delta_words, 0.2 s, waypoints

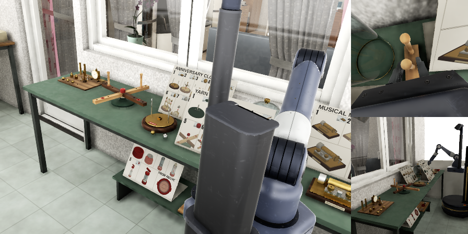R 590 727 1248, 26 81 53, 90 0 -43, 36. Base. Camera 1529, 3 44 90, 100 -6 0

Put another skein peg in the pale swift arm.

R up 1 tipaway 0 B500501500
